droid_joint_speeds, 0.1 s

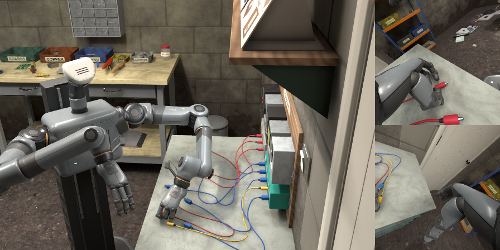R joints 79 58 -48 113 -113 95 -114, 503 -49 201, 0 0 -100, 100 0 0, 96, tips 17 -13 122, 29 106 123, 6 107 125, -18 107 121. L joints 40 78 -52 107 -71 52 149, 453 147 3, -21 -7 -98, -49 87 4, 9, tips 17 -28 108, 26 -64 109, 6 -44 75, -13 -40 66. Torso joints 567. Base. Camera 1516 -447 1002, -74 50 -45, 57 82 -3

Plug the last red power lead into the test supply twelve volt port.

[0.00, 0.00, 0.00, 0.00, 0.00, 0.00, 0.00, 0.00, 0.000, 0.000, 0.000, 0.000, 0.000, 0.000, 0.000, 0.000, 0.000, 0.000, 0.000, 0.000, -0.01, 0.02, 0.01, 0.00, 0.02, 0.00, -0.02, 0.90, 0.000, 0.000, 0.000, 0.000, 0.000, 0.000, 0.000, 0.000, 0.000, 0.000, 0.000, 0.000, 0.000, 0.000, 0.000, 0.00]
